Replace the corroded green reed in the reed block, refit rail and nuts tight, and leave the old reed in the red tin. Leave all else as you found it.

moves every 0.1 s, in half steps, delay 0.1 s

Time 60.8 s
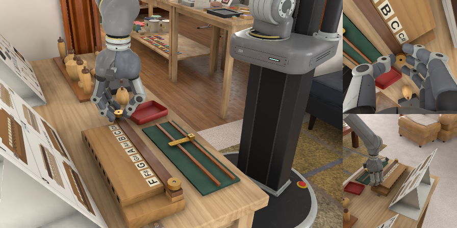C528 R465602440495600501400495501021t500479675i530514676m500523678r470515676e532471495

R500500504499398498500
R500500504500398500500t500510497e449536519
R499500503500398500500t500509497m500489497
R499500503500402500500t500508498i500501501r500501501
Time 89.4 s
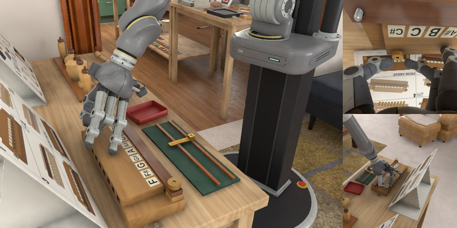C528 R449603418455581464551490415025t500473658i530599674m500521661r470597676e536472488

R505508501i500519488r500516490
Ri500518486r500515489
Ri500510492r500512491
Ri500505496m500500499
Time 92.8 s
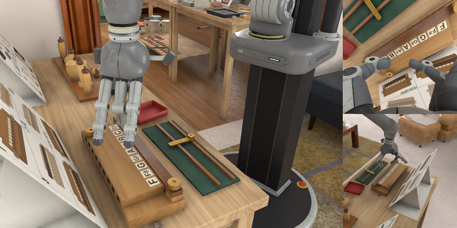C528 R476588407500600500488500401040t500468659i530624658m500531661r470624658e539475479

Rt500448512i500472517m500546512r500472517
Rt500463503i500478511m500537502r500478511
Rt500477497
Ri500495502m500509498
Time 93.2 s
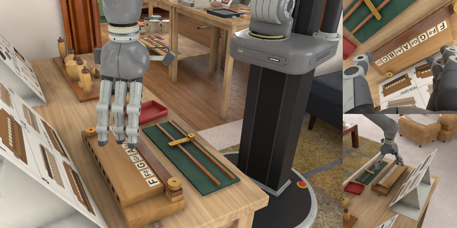C528 R476588407500600500488500401141t500417678i530596676m500581680r470596676e539475479

hold
Rt500501500i500496501m500498500r500496501
R507502496498514501500t500511500i500488500m500489500r500488500
R512502488498536501500t500512500i500488500m500488500r500487500
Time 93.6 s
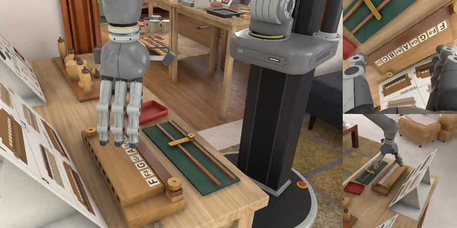C528 R476588407500600500488500401152t500408676i530591678m500590678r470591678e539475479

R520504479498562501500t500510499i500489499m500489499r500489499
R525506468498582501500t500508499i500489500m500489500r500489500
R528506465498592501500t500507500i500488500m500488500r500488500e514546433
R530506465498596501500t500506500i500488500m500487500r500487500e515548432
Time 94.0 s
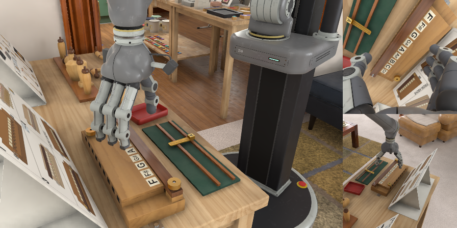C528 R479588402499600499446499416128t500422676i530574678m500573678r470574678e543476474

R530506465499596503500t500507500i500488500m500488500r500488500
R528506465499596503500t500508499i500488500m500488500r500488500
R528506465499598503500t500509499i500488500m500488500r500488500
R529506466499598503500t500509500i500488500m500488500r500488500
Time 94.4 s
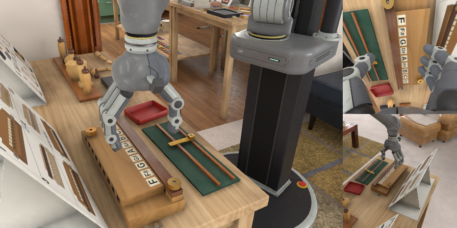C528 R484590394498600499403498475105t500430676i530559678m500558678r470558678e551479465

R528506465499596503500t500510500i500488500m500488500r500488500
R528506465499598503500t500511500i500488500m500488500r500488500
R529506464501600502500t500511500i500488500m500488500r500488500
R529506464501600502500t500511500i500488500m500488500r500488500
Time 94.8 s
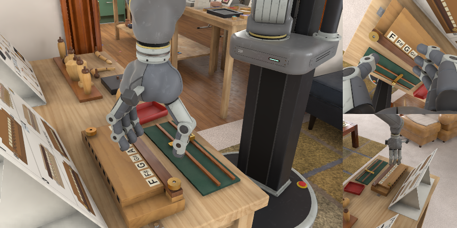C528 R490591386497600502413496549080t500440676i530544678m500544678r470544678e559484456

R529508464501602502500t500512500i500488500m500488500r500488500
R529506464501602502500t500512500i500489500m500490500r500489500
R528506465503600501500t500512500i500495500m500495500r500495500
R527506467503596501500t500512500i500496500m500497500r500497500
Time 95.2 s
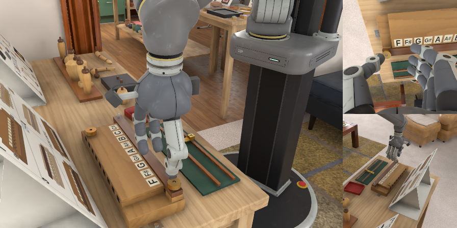C528 R496592377499600505474495596052t500454676i530530678m500529678r470530678e565493447

R522512475501580502500t500512500m500498500
R516520484501554502500t500508500i500499500m500499500r500499500
R509520492500528500500t500508498i500494499m500495499r500494499
R503516501t500503500i500499500m500499500r500499500
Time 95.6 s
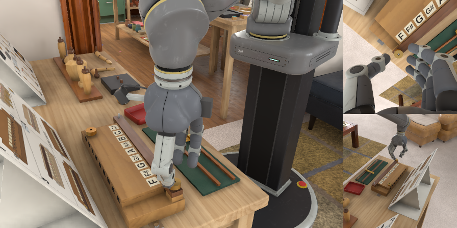C528 R501595370502600507533493594037t500466676i530527678m500526678r470527678e567502442

R502508503498502501500t500508498i500496499m500496499r500497499
Rt500519494i500492497m500492497r500492497
Rt500501500i500502500m500502500r500502500
Rt500496502
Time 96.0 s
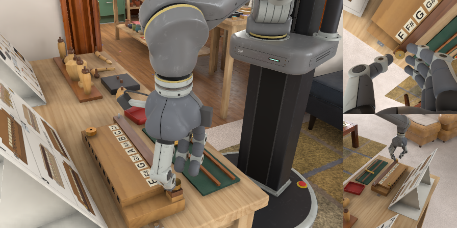C528 R501597370503600507538493592022t500476674i530521677m500522677r470522677e567504441

Rm500506502r500506502
R501504506
R501514506
R501522506
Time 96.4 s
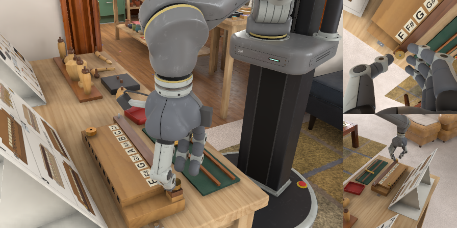C528 R501597370503600506538493592030t500473676i530525678m500526678r470526678e567503441

R500522504
R502516503
hold
hold
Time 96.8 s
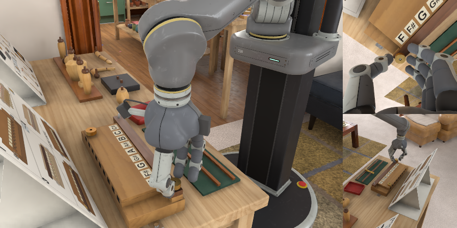C528 R501602370503600507538493592030t500472676i530526678m500526678r470526678e567505440

hold
Rt500505500i500496500m500495500r500495500
hold
Rt500505500i500496500m500495500r500495500
Rt500505500i500496500m500501500r500495500
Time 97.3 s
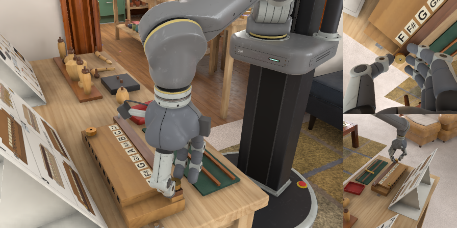C528 R501602370503600507538493592025t500475676i530523678m500524678r470523678e567505440

Rt500499500i500496500
Rt500504499i500499500m500496499r500499500
Rt500513495i500496498m500490497r500495498
Rt500522491i500492497m500486496r500491496
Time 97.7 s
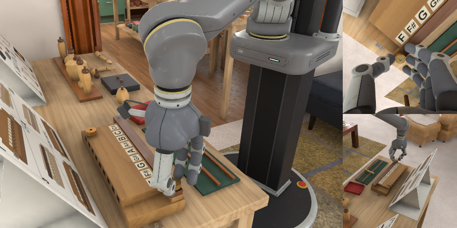C528 R501602370503600507538493592024t500476676i530519678m500524678r470519678e567505440

Rt500523489i500491496m500486495r500490496
Rt500523490i500492497m500483495r500492497
Rt500521491r500496499
Ri500498500m500481494
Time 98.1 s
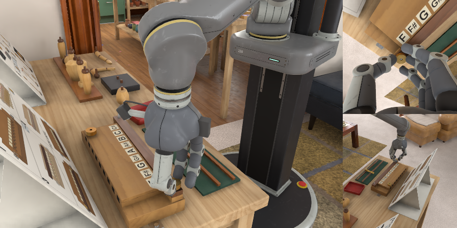C528 R500602369502600506537493592020t500481674i530510674m500524678r470509674e567505440

hold
R505500509500492500500
R505500509500478500500t500519492m500481494
R505500509500458500500t500518492i500501500m500482494r500501500
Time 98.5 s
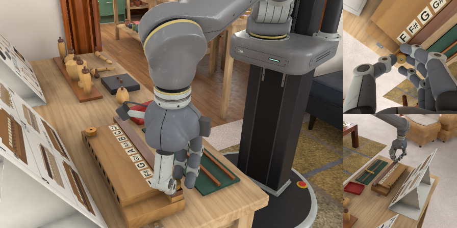C528 R500602369502600507533493594020t500481675i530509674m500524679r470507674e567505440

R505500509500440500500t500517493i500501501r500501501
R505500509500424500500r500502501
R505500509501408502500t500516493
R503500510501396502500i500501500m500483494
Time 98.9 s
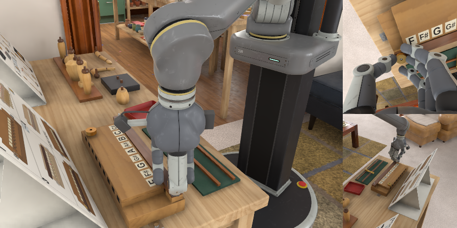C528 R501602369499600507483493598020t500481675i530510675m500524679r470508674e566503442

R503500510500394500500t500515494m500483495
R502500511500394500500
R502500511498394501500
R499500510498394501500
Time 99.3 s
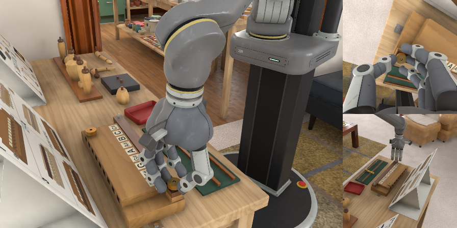C528 R502602370494600504417493555020t500481675i530510675m500524679r470509675e565497445

R498500508500394500500
R498500508501394502500
R497500507501394502500
R497500507500396500500
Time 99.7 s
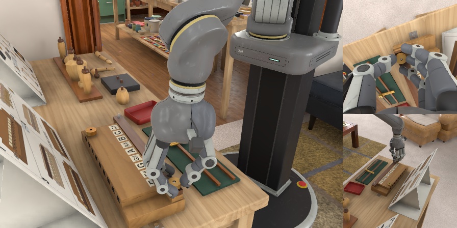C528 R502602370493600499403493478020t500481675i530511675m500524679r470509675e560491451

R496502505500396500500
R496500505500398500500
R495500503500400500500
R497502502500412500500
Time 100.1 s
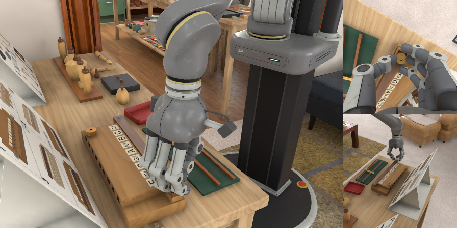C528 R502602371496600495446493416020t500481675i530511675m500524679r470509675e553488456

R498500501500450500500
R498502501500484500500
R500502500
Rm500482494
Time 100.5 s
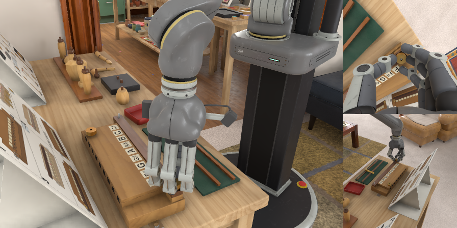C528 R501602371498600494476493403020t500481675i530511675m500524679r470509675e548488458

R499500498t500510496m500488496
R499498498508504498500t500502499m500497499
R501498497512516497500t500499500i500501500m500501500r500501500
R501498497508544498500t500498500i500503500m500503500r500503500
R503498501502572499500t500498499i500504500m500504500r500504500
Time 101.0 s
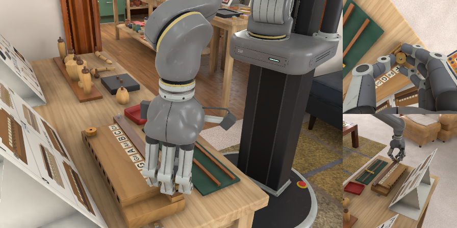C528 R501602371500600499466499406024t500478676i530511675m500525679r470510675e548491456

R503500501500592500500t500496500i500508501m500505500r500508501
R504502500500600500500t500495500i500510502m500501500r500511502
R504502502500602500500t500494500i500509502m500498499r500511502
R503500505500604500500t500496500i500507502r500508502
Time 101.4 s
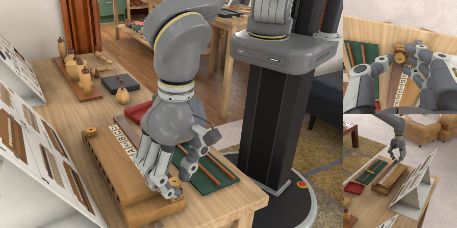C528 R501601370500600500413500451032t500473675i530520676m500529679r470519676e552492453

R505500504500604500500t500499501r500505502
R504500502500606500500i500503501
R503500501501608502500t500501500
R501500502501608502500r500501500
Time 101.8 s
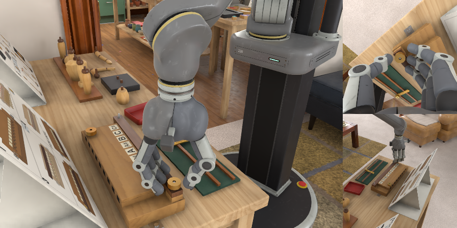C528 R501601370500600500405500531032t500471676i530525677m500527678r470525678e557493450

R504502502500608500500
R502502503498608501500
R502500503498606501500
R502500503500606500500
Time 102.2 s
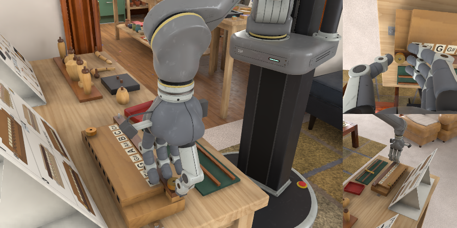C528 R501601370500600500459500591031t500472676i530526678m500527678r470526678e563496446

R502502503501606502500
R501502502501600502500
R504500502500564500500
R502500503500522500500
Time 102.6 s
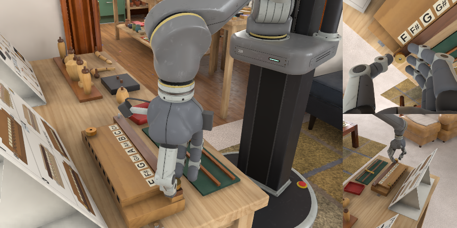C528 R501601370500600500534500594031t500472676i530526678m500527678r470526678e569499443

hold
hold
Rt500503500i500498500m500497500r500497500
R502500503498496501500t500504500i500496500m500495500r500495500
R502500503498494501500t500504500
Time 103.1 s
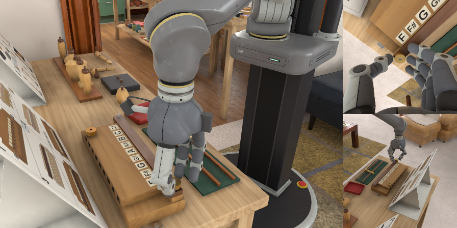C528 R501601370500600500538500593030t500472676i530526678m500526678r470526678e569500443

R502500503500494500500t500504500i500496500m500495500r500496500
R502500503501492502500t500502500i500501500m500499500r500499500
R502500503501484502500t500506498i500499500m500497499r500498499
R504500502500464500500t500511496i500496499m500494498r500496498
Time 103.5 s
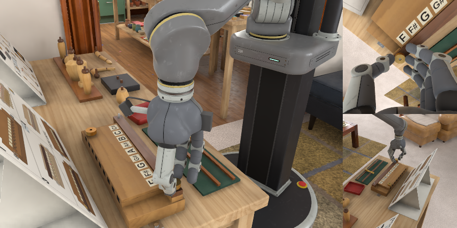C528 R501601370500600500533500594024t500476676i530522678m500523678r470521678e569499443

R502500503500440500500t500512495i500495498r500495498
R502500503500416500500t500512496i500494499m500492498r500495499
R503500505500400500500m500491497
R501500506498394501500t500510497i500498500m500490497
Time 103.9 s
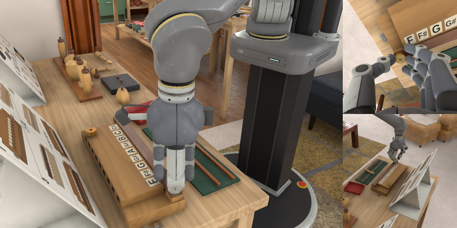C528 R501601370500600500489500599021t500479675i530517676m500523678r470516676e566498444

R501500506498394501500t500510497i500498500m500489497r500498500
R501500506500394500500
R501500506500392500500
R500500507500392500500
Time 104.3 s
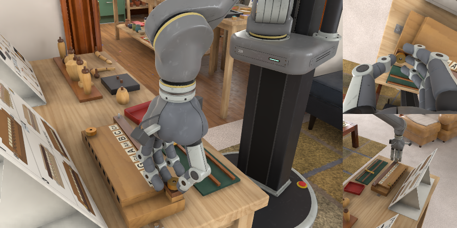C528 R501601370500600500420500560020t500479675i530515676m500523678r470514676e561494448

R500500507501394502500t500508498i500501500m500491498
R499502505501394502500t500506498r500501501
R499502505500392500500t500505499i500502501m500492498r500502501
R499502505500392500500t500503499i500503501m500493498r500503501
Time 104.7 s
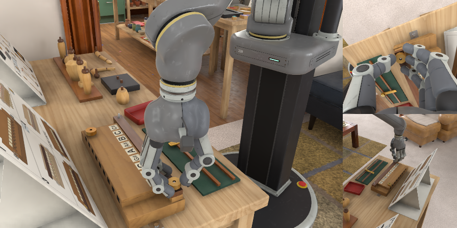C528 R501601370500600500400500491021t500479675i530515676m500523679r470513676e555493451

R500502504500394500500t500502500i500503501m500494499r500503501
R500502504500394500500t500502500i500503501m500495499r500503501
R500502504500396500500t500501500
R500502504500398500500i500502500
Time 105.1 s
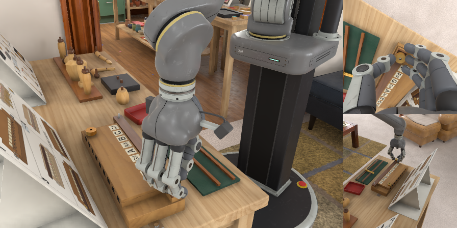C528 R501601371500600500440500420022t500478676i530517677m500523679r470516677e549492455

R502502503500398500500m500496498r500501500
R502502503500398500500m500496499
R502502503500398500500r500501500
R502502503500400500500t500503499m500495499
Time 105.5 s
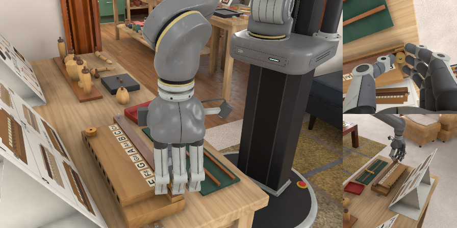C528 R501601371500600500525500403022t500477676i530520678m500523679r470518678e544492457

R502502503500398500500t500504499i500499500m500494498r500499500
R502502503500398500500
R502502503500398500500m500493498
R504502502500398500500m500494498
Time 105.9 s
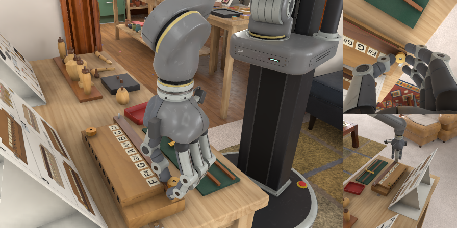C528 R501601370500600500586500449022t500478676i530519678m500523679r470518678e539493460

R504502502498398501500t500502499m500495499
R503502505498398501500r500501500
R503502505500410500500t500501499i500501500
R502502503500446500500
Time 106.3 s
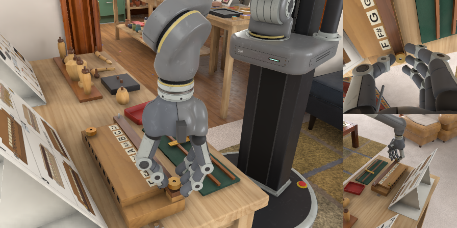C528 R501601370500600499597500526022t500477676i530519678m500523679r470517678e535494462

R502502503500478500500t500504499i500499500m500494498r500499500
R502502503501488502500t500507498i500498499m500493497r500498499
R502502503500490500500t500510497i500496499m500491497r500496499
R504500502500490500500
